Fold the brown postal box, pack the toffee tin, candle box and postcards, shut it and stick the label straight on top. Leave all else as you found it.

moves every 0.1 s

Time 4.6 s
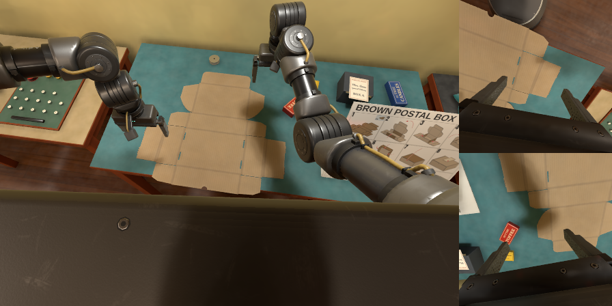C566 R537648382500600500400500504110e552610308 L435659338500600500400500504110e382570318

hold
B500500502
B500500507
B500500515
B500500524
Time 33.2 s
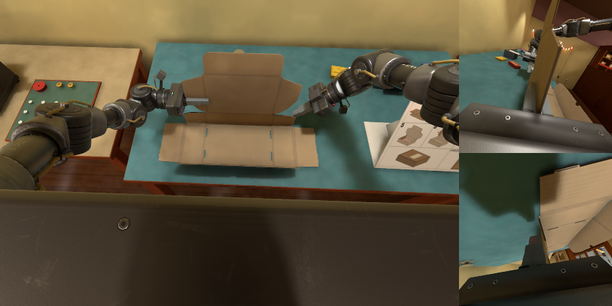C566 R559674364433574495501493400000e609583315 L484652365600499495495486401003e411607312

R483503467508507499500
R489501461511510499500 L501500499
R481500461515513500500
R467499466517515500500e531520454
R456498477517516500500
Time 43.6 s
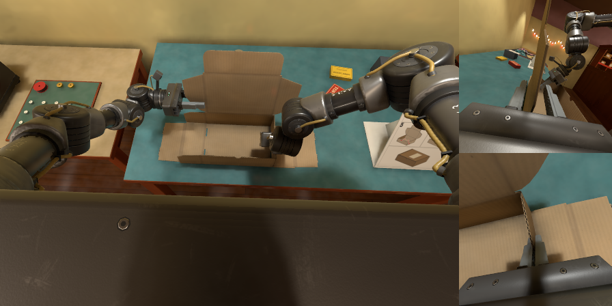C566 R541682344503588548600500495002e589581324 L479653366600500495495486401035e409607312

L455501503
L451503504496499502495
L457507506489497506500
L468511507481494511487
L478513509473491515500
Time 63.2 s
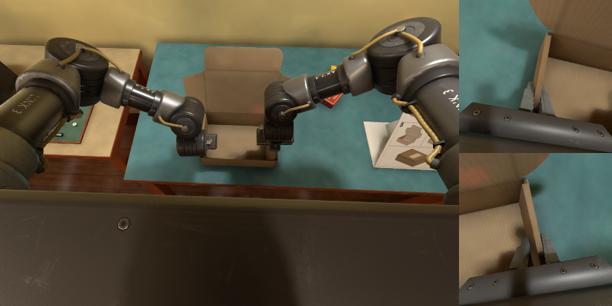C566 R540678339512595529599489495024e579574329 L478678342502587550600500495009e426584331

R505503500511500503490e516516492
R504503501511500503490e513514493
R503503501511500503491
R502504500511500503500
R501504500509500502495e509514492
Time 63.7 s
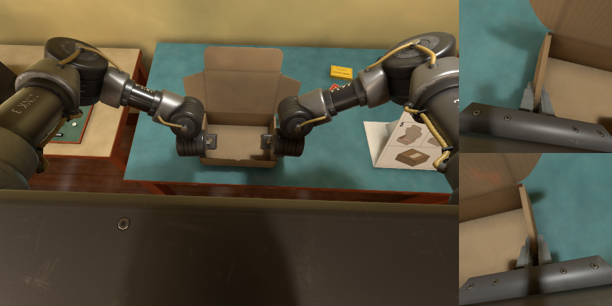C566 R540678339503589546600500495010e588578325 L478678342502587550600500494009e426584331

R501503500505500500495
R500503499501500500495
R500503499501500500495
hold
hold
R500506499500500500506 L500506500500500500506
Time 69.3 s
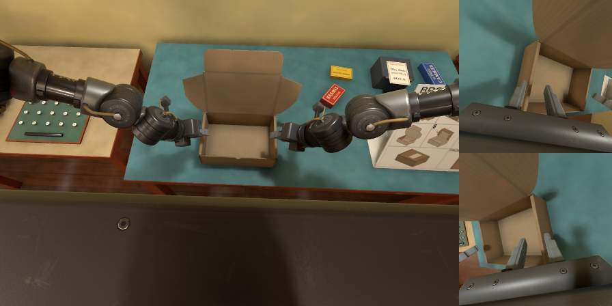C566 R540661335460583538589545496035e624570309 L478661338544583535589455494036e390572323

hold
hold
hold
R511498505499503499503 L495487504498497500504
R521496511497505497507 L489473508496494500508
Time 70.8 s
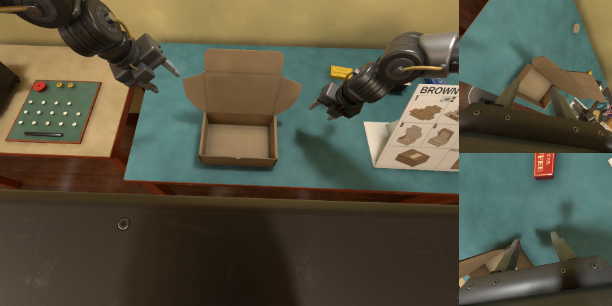C566 R578654356488596526587522456061e628551310 L459613353532591527582459539062e381527318

R539494522493510493500 L481452515493488501500
R539494521493510493505 L481452515492489501505
R538494522494510493500 L481453516492489501500e502469489
R536494521494510494500e490502508 L481454516493489501503
R532495518494509495500 L483458514494490501500
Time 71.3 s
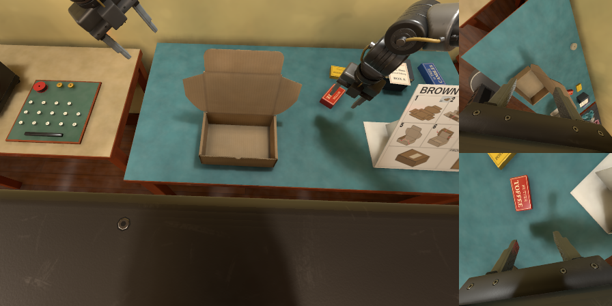C566 R598651367503599515579507440070e624548313 L449589361526594521573466560075e381512312

R527496513495507495500 L486465511495492501500
R515497508498504497500 L493480506497495501500
R505499503500502498503
R500500500 L499500500
R500500500500500500500
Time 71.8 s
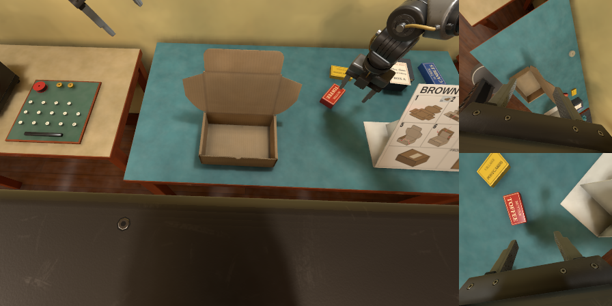C566 R605650370508599511575501434073e621549315 L446579364524595518568470567075e382507311

hold
hold
hold
B504500500
B516500500
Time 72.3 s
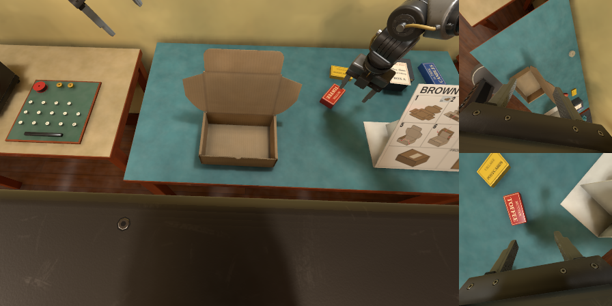C566 R605650370508599511575501434073e621549316 L445579364524595519568470567075e382507311

B532500500
B544500501
B547500501
B541500501
B528500500
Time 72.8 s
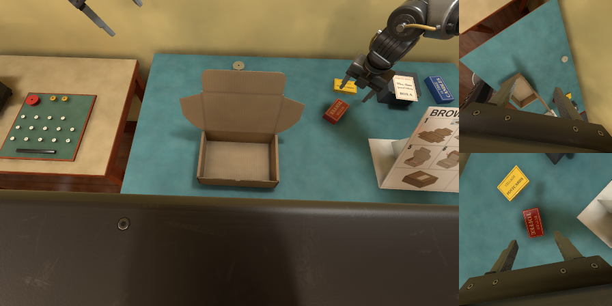C567 R605651369508599510575501434073e621548313 L445580364524595518568471567075e382507308

hold
hold
hold
hold
hold
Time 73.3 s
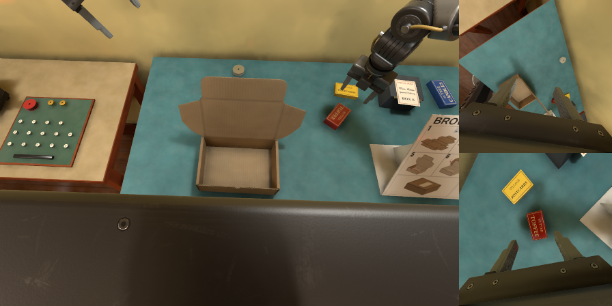C566 R605649368508599511575502434073e623548313 L445579362524595519568470566075e381507309

hold
L501508515498500500500
hold
hold
hold
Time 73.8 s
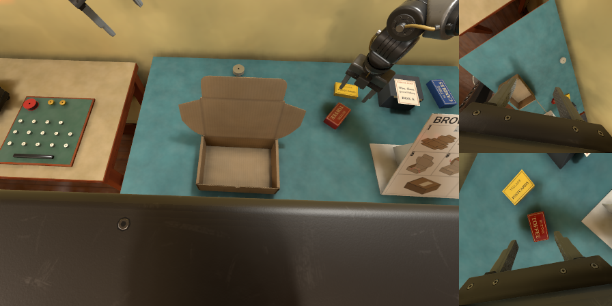C567 R605651369508599510575501434073e620549313 L446580364524596517568471567075e382507308

R500496494 L500496492
R500502498e500504500 L500503498e500504500
R500513503e500511500 L500513504e500511500
R500522504e500519500 L500522505e500519500
R500525501e499524500 L500525502e500524500
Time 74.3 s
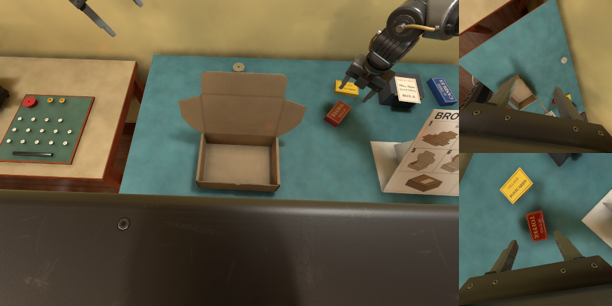C566 R605650370508599511575501434073e621550316 L446580364524595518568470567075e383509311

R500523498e500524500 L500524498e500525500
R500519498e500522500 L500519497e500522500
R500512499e500514500 L500512498e500514499
hold
hold
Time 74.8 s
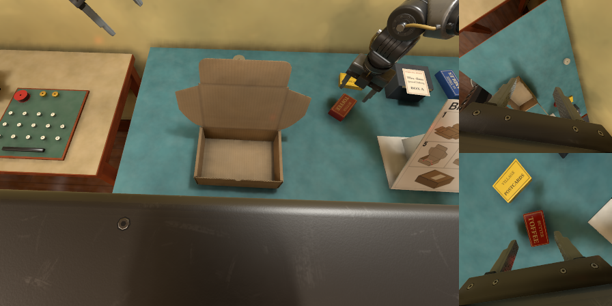C566 R605650370508599511575501434073e621548315 L446579364524595518568470567075e383507311

R500500500
hold
hold
R499510500500500500497
R499520500499500500500
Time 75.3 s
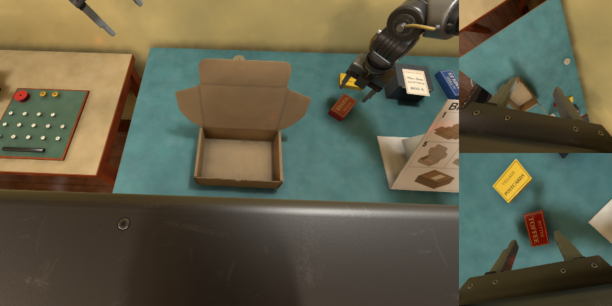C566 R605651371508599511575501434073e620549316 L446580364524595518568470567075e383507311

R500529500
R501531501499500500497
R501529501
R501525501500500499496
R501521502
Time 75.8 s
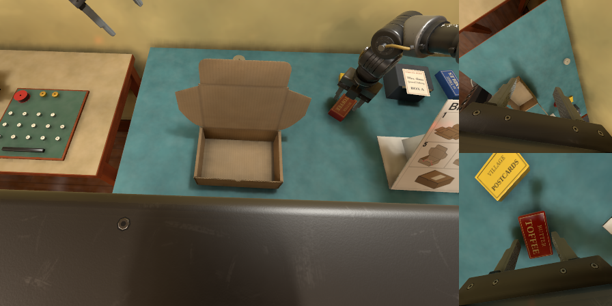C566 R605665371508599509575500434063e616559318 L446580364524595518568470567075e383507311

R501519501
R501512501
hold
hold
R500499500500500500497
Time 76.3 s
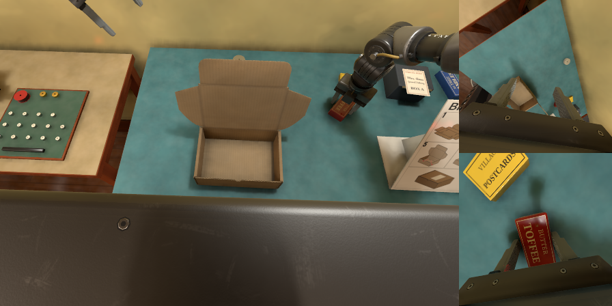C566 R605670371509599509575500434063e614563318 L446580364524595518568470567075e383507311

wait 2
R500500500500500500497
hold
R500500500500500500497
hold
R500500500500500500497
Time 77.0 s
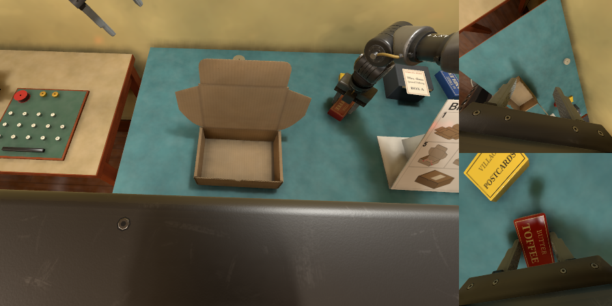C566 R605670371508599509575500434056e614563319 L446580364524595518568470567075e383507311

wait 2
R500498500
R500490500
R500479499
R497466496
R493459490 L499499499
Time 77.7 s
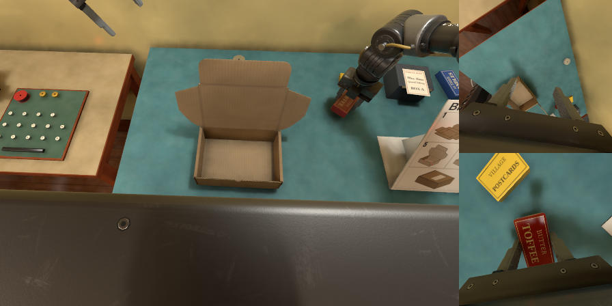C566 R605661370509599509575500434056e616558317 L446580364524595518568470567075e382507311

R484459479500496501500e519468491
R475466467499493501500e518470489
R469472458499491500500
R467474455499491500500
R467475455500491500500
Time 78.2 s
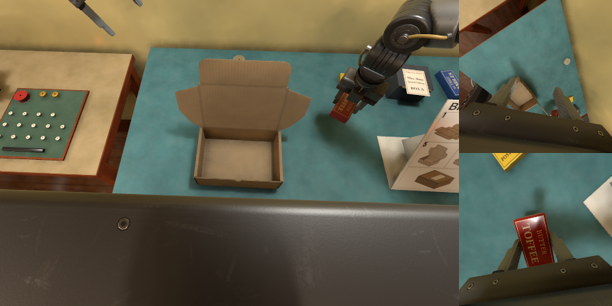C566 R592645353507599510583500444056e625545312 L445580364524595518568470567075e382507311

R467475456499491501500
R467476456499491500500
R466476455499491500500
R465477455499491500500e487483508
R463478457499491500500e480482513
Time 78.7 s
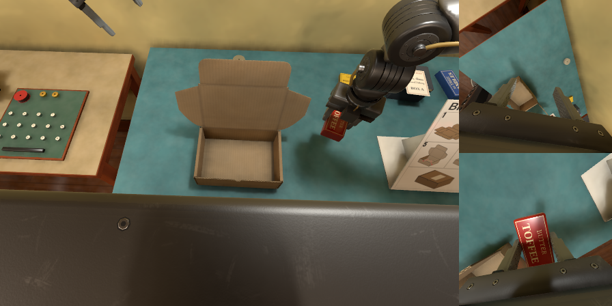C566 R575633331505599511590500457056e624537312 L445580364524595518568470567075e382507311

R458486464499491500500e468488521
R451495471499490500500e456495528
R444506481499490500500e442504533
R442513489500491500500e438512531
R441516493500491501500e437515526
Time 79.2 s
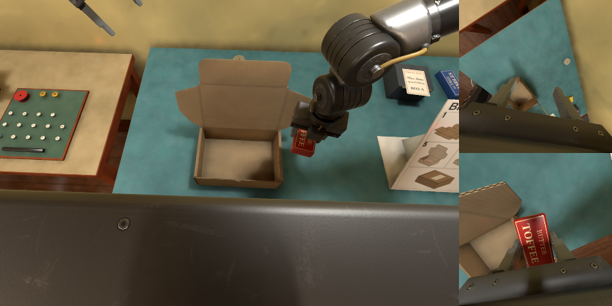C566 R550634320504599511596499472056e601536325 L446579364524595518568470567075e383507311

R443516494500491501500e440515520
R444515495500491500500
R443517494500491500500
R443516494500491500500
R444515494501492501500
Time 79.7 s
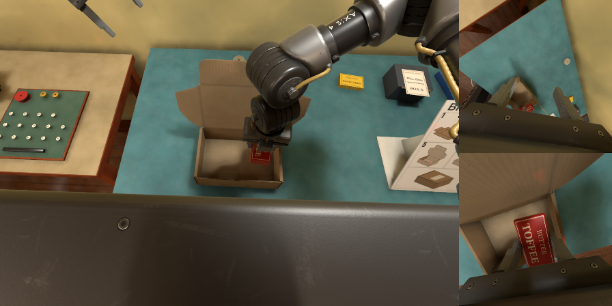C566 R521643318502599511599499487056e570546333 L445580364524595518568470567075e383507311

R451513495501493501500
R461511495500494501500
R477506497500496500500
hold
hold
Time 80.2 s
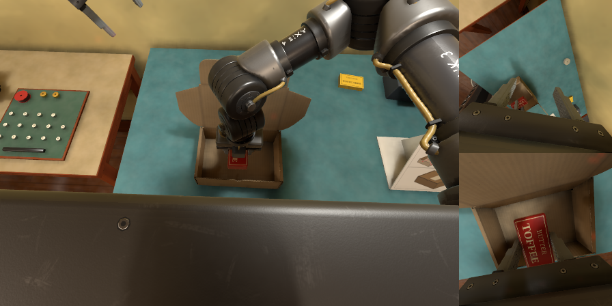C566 R507647316501599512600499495056e554551332 L446580364524595518568470567075e383507311

hold
hold
hold
R500499501
hold
hold
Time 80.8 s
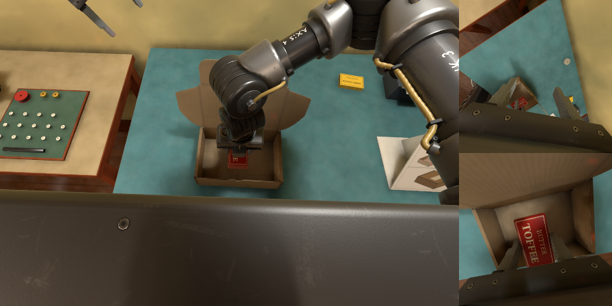C566 R508647317501599512600500494056e555551332 L446580364524595518568470567075e383507311

hold
R501511500e500507500
R501525500e499518499
R501537501e500528498
R500540501e499532496
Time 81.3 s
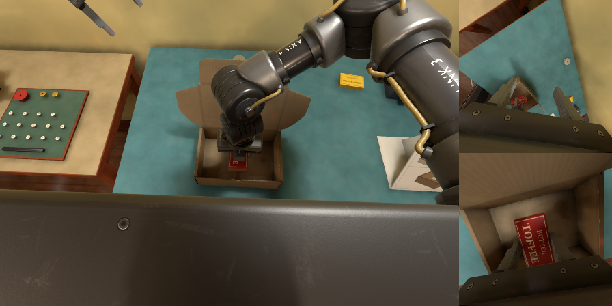C566 R508655317501599512600500494056e554557332 L446580364524595518568470567075e383507311

R501536501e500528496
R500528500
R500520500
R500515499500500500510
R500508499500500500506
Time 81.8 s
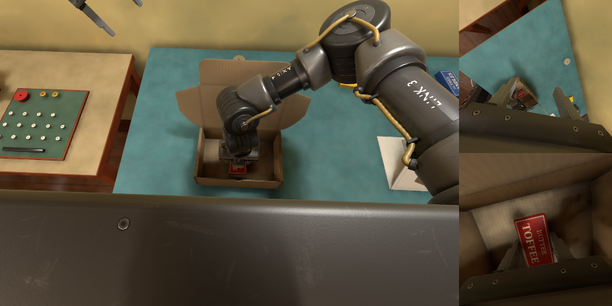C566 R508669317501599512600499494056e554568330 L446580364524595518568470567075e383507311

hold
hold
R500498500
R500490500
R500480500
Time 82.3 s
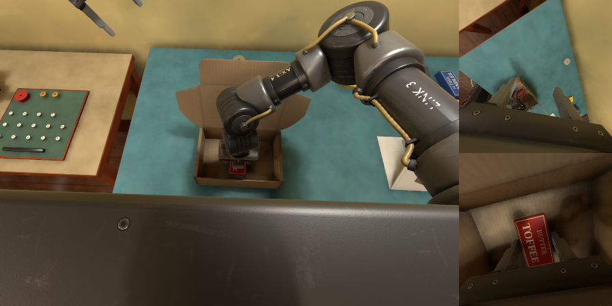C566 R508669317501599512600499494062e554567330 L446580364524595518568470567075e383507311

R500469500
R501463500
R505455501
R511450503500500500500
R523452507e525456504 Le500500500
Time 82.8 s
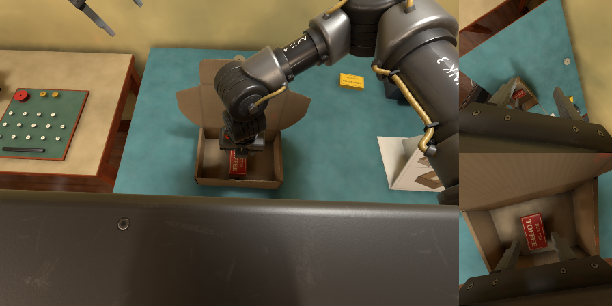C566 R510649318501599512600500494062e557552332 L446580364524595518568470567075e383507311

R533457509e532452501
R541461511e541449498
R543464511e545455494
R544465513e550461490
R543467515e553470487
